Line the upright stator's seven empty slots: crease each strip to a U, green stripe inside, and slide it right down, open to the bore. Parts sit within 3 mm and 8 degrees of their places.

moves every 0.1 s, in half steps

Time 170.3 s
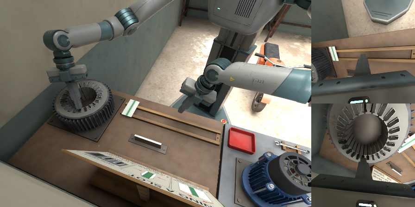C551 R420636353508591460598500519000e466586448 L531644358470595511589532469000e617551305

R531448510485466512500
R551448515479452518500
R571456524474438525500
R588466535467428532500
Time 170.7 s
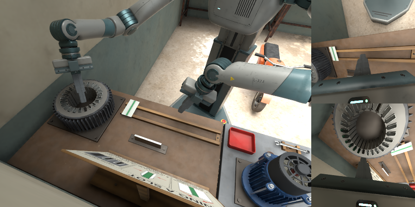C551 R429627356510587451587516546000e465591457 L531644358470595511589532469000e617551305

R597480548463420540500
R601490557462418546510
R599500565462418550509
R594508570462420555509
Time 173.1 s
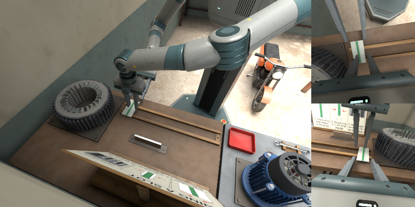C551 R476660390470543415406500533060e508626532 L475656372500600500594500466032e552560352

hold
R501498498
hold
hold
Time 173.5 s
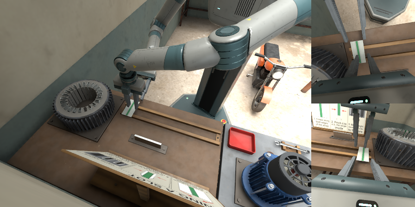C551 R476661390470543415406500533060e508627531 L475656372500600500594500466032e552560352

hold
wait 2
R498502490499502502500 L513516518500500496500
R497508480 L520532535497502492500
R494514472497502501500 L522540536497502492500
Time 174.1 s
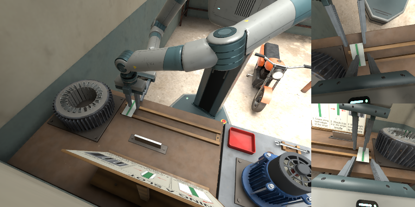C551 R475662388469542415406500534060e509628530 L476659375503600499594497466032e552562353

R494514472 L513534523
R495512479 L508526506
R497504485e484498483 L504518500
hold
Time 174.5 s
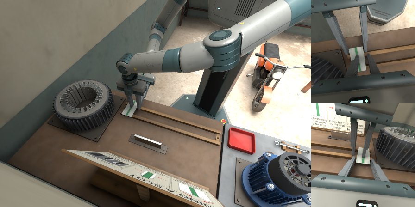C551 R474663384469542415406500534060e509629526 L477663377504600499594496465032e551565356

R499498497 L504506500
hold
R501500498500500500495
hold
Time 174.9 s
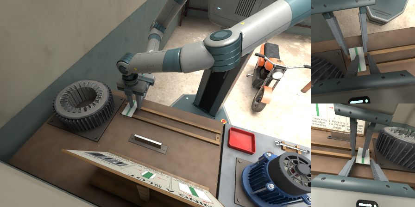C551 R474664384469542415406500534055e507629525 L477663377504600499594496465031e551565356

hold
R500498500500500500495
hold
hold
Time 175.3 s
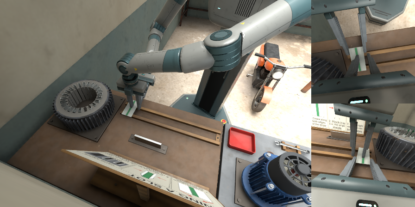C551 R474664384469542415406500534054e507629525 L477663377504600499594496465031e551565356

hold
R502496501502500501495
R502492501
R502486501
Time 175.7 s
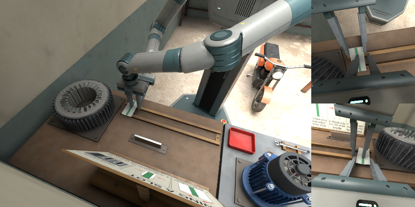C551 R474663384469542415406500534053e507629525 L477663377504600499594496465031e551565356

R502484501
R502482501500500500505
R502482501500500500505
R502486501500500500505
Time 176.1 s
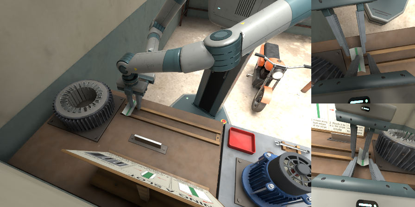C551 R474660384469542415406500534043e506628526 L477663377504600499594496465032e551565356

R501490498500500500505
hold
R503496499500500500497
R503498499
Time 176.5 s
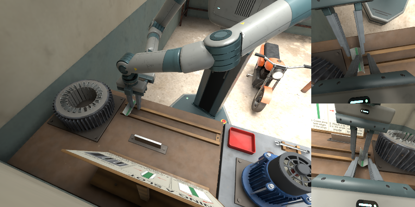C551 R474659384469542415406500534038e505627526 L477663377504600499594496465032e551565356

hold
hold
hold
L503498499500500500500
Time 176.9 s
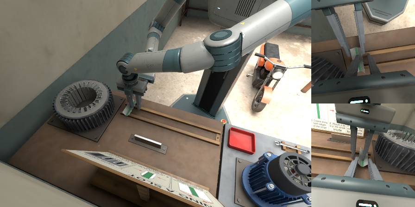C551 R474659384469542415406500534038e505627526 L477663377504600499594496465032e551565356

hold
hold
hold
hold
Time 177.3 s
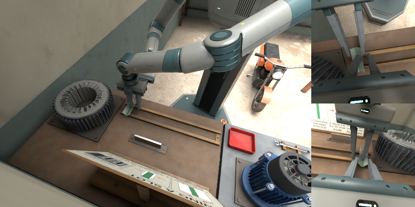C551 R474660384469542415406500534038e505628526 L477663377504600499594496465032e551565356

R502506501500500500504 L504502500
R504514502 L506506501499498497500
R504520502
R503522499 L506502501
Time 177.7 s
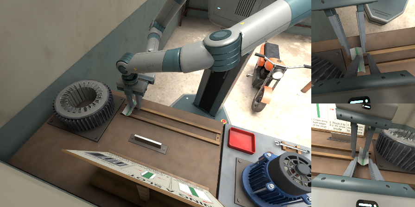C551 R474662384469542415406500534042e506628526 L477663377504600498594495466032e551565356

R500516500 L504490500
L504478502
L502462501
R503498499502500501492 L499452502500502500492
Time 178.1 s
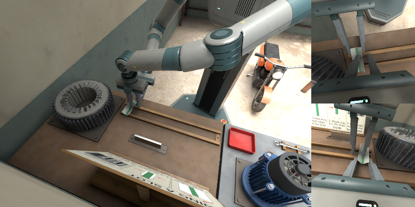C551 R474664384469542415406500534042e506628525 L477660377505600498594495466032e551564356

L489456503502500505500
R503496499 L477466509504500509500
R502494501500500500492 L472482510504500509492
L475492509
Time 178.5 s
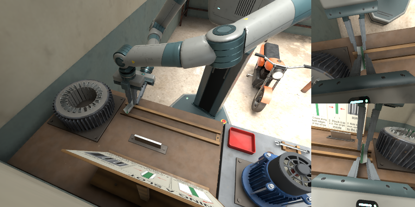C551 R474663384469543415406500534026e506628525 L473655378501600500594499466016e551561354

R502494501500500500492 L485498508501500503493
hold
R503496499500500500497 L501498503499500502497
R503498499500500500494
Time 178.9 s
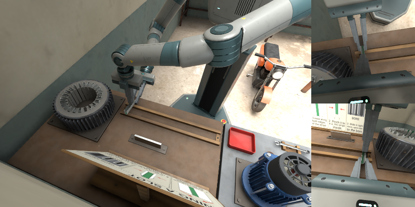C551 R474663384469543415406500534012e506628525 L471655379500600500594500466000e550561356

R503498499
L503498499500500500500
R502496501 L503506499
L503514499
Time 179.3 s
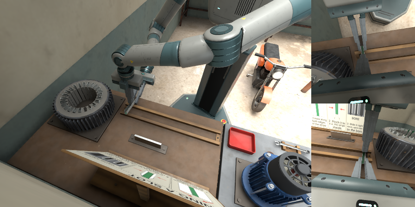C551 R474663384469543415406500534012e506628525 L471655379500600500594500466000e550561356

R503494499 L504520502
L502518501
L503512499
hold
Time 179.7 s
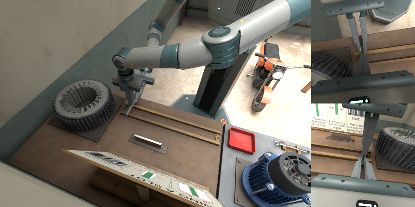C551 R474663384469543415406500534013e506628525 L471658379500600500594500466000e550564358

hold
L503502499
R504498502499500502495
hold
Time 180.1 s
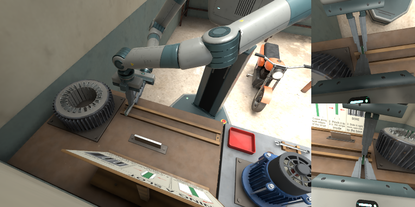C551 R474662384469542415406500534010e506628525 L471658379500600500594500466000e550564358

R504498502500500500495
hold
hold
R502498501500500500496
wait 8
R502498501500500500510
R502498501500500500504
hold
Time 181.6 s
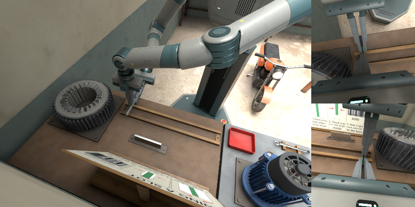C551 R474662384469542415406500534010e506628525 L471658379500600500594500466000e549564358

hold
hold
hold
R503498499500500500496
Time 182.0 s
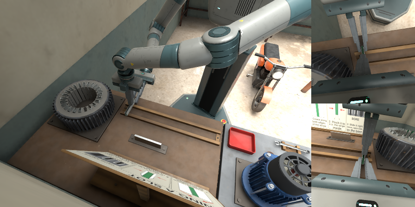C551 R474662384469542415406500534011e506628526 L471658379500600500594500466000e549564358

hold
R503498499
hold
hold
hold
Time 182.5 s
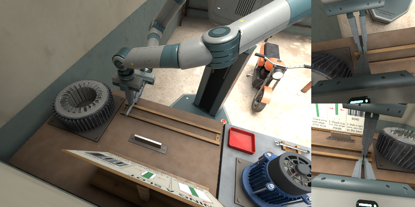C551 R474662384469542415406500534011e506628526 L471658379500600500594500466000e549564358

L505490498501500503500e499490493
L508476497502500505500
R503496499 L514458494505500512500
R503494499 L525446491508500520500
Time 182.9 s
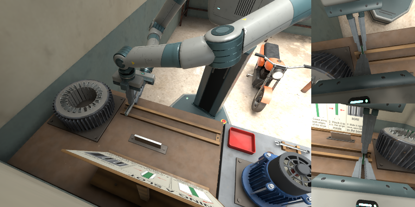C551 R474662384469542415406501534011e506628525 L472656379497600501594503466000e551561354

R504486502 L542444484510500528500
R504478502 L557448478511500531500
R504472502 L566458478513500532500e598476386
R504468502 L565466480513500527500
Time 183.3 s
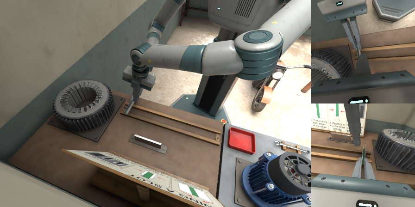C551 R474660384469542415406500534011e505627526 L480647375480598506592521466000e565555334

R503472504 L554476483511500522500
R503478504 L538484488508500515500
L522492493
hold
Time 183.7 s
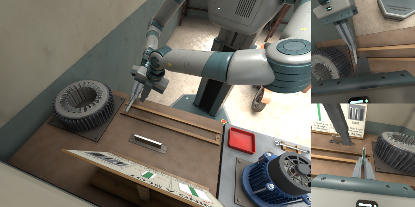C551 R474656384469542415406500534011e503626527 L487644373470595511589532468000e577554324

L504498500
R502498501
hold
hold
R500476500498502490500e483490498
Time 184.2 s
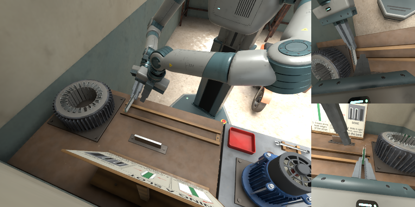C551 R474656385469542415406501534011e503626527 L487644373470595511589532468000e577554324

R498452499497504476500e463480497
R493424496496506455500e439464491
R489412492496510439500e423456482
R481402488497516424500e414450471
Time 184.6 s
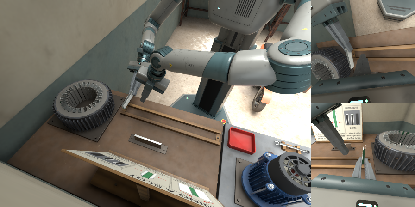C551 R472646384476547415410521537011e495621526 L487644373470595511589532468000e577554324

R476396481498522413500e412450456
R470394475502526406500e419456439
R467396469504530403500e427462423
R464402465508534403500e437470408
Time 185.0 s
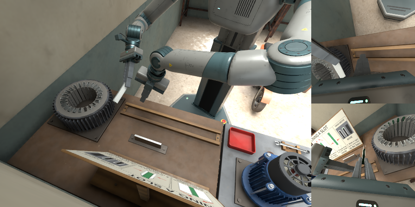C551 R467629380491556418439562549011e482614518 L487644373470595511589532468000e577554324

R460408461510538404500e446474397
R452416454513542405500e453476387
R445426451515546406500
R436440450517548407500
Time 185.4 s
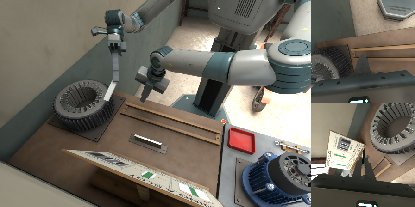C551 R459615373506563422494578562011e473610500 L487644373470595511589532468000e577554324

R428452451520550411500
R418466455523552413500
R411476458527552415500
R404492463529552418500
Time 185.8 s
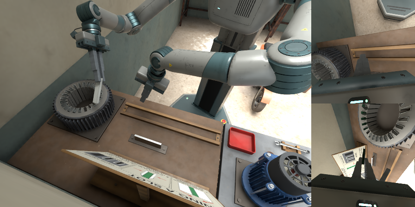C551 R445609365518566427551557564011e467603482 L487644373470595511589532468000e577554324

R403504470530550425500
R411516476530546434500
R422522484529540445500
R443526488524532458500
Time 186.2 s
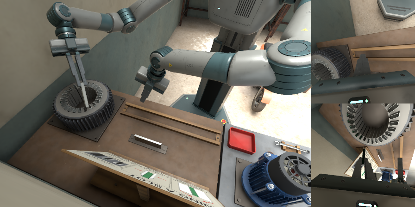C551 R429610360528569433583517552011e463592466 L487644373470595511589532468000e577554324

R461528493520524470500
R480526496513516484500
R491518500
R500512500
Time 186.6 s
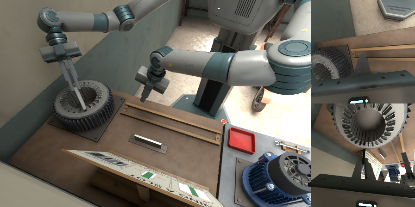C551 R423615359531570436590500544011e462587461 L487644373470595511589532468000e577554324

R502506501
R503502499501500503500
R503500499
hold
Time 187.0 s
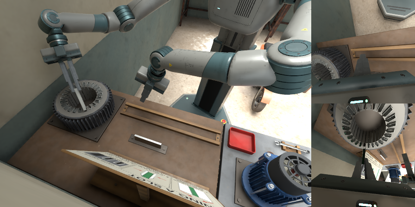C551 R423616359530571436590501543011e462587461 L487644373470595511589532468000e577554324

hold
R504498502
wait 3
R502504501501500498500
R502512501501502498500
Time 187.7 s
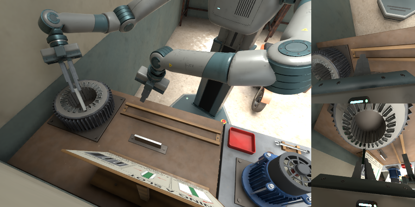C551 R423616359530571436590501543011e462587461 L487644373470595511589532468000e577554324

R504516502503502499500
R504514500505502503500
R506510497511500506500
R509508491516500508500
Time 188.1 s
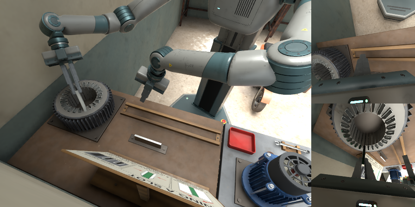C551 R423619359529573438591500543011e463588460 L487644373470595511589532468000e577554324

R514508482526500511500
R515512476531500514500
R516520474535500516500
R515532476531500514500
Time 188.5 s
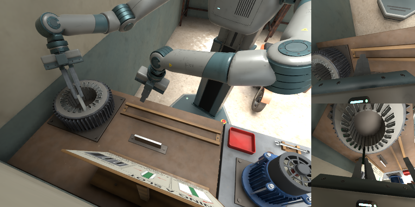C551 R425622355524584451590499543011e463583453 L487644373470595511589532468000e577554324

R511544483523500512500
R508554489514500507500
R505554496505500503500
R505548498500500500500
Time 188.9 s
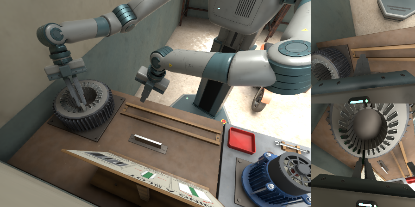C551 R426629353520590460590499543011e465582447 L487644373470595511589532468000e577554324

R504536502496500500500
R504524502496500500500
hold
hold
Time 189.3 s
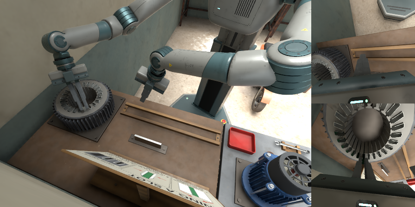C551 R426636353520589459590499543011e466584447 L487644373470595511589532468000e577554324

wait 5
R504496502
hold
hold
R504496500498500499506
hold
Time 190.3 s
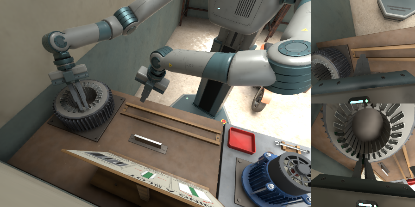C551 R426636353520589458590499543011e466585448 L487644373470595511589532468000e577554324

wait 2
R504496502
R504492502
R504490502
hold
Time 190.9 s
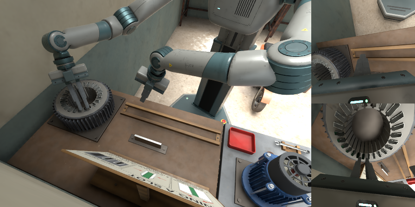C551 R426636353521588458590499543017e466585448 L487644373470595511589532468000e577554324

hold
hold
R501494507500500500483
R497492514
R495494518
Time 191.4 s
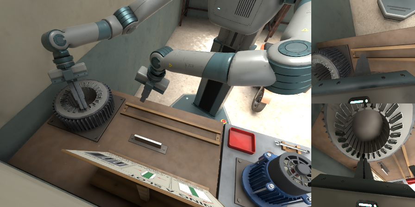C551 R426635353521588458590499543003e465584449 L487644373470595511589532468000e577554324

R496500516
R498510512
R501518507
R504516500
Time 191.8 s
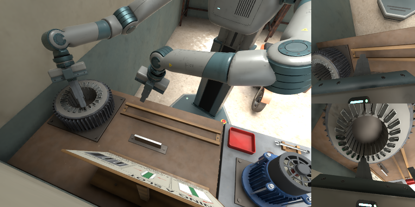C551 R424636356521588458590499543000e465585450 L487644373470595511589532468000e577554324

R507508495
hold
hold
hold
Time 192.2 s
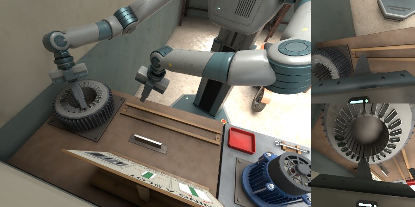C551 R425637356521588458590499543000e465585450 L487644373470595511589532468000e577554324

R505490498 L503496499500500500508
R505478498 L503494499500500500523
R504458500 L503488499
R503440504499500502540 L504484502499500502522
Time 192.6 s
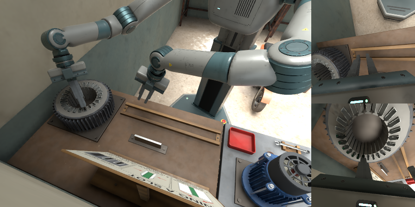C551 R425634355521588458590499543000e465585450 L487643373470595511589532468037e577554324

R501424507500500500540 L504480502
R501412507500500500540 L504478502500500500515
R501408507500500500533 L503478499
R502408505 L502478501
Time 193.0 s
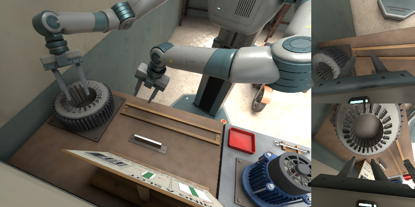C551 R424620356520588458590500543060e462581451 L487640373470595511589532468060e577552323

R500414504 L503478499
R502422505 L504480502
R502440505 L504484500
R503456504 L504488502
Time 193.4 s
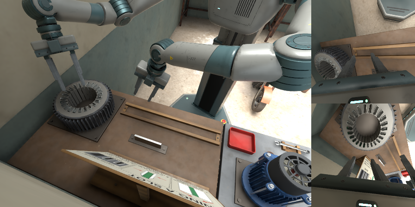C551 R424608357520588458590500543060e460575450 L487637373470595511589532468060e577550323

R504474502
hold
hold
hold
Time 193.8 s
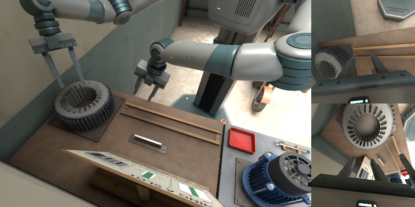C551 R424605357520588458590500543060e460574450 L487637373470595511589532468060e578550323

hold
hold
hold
hold
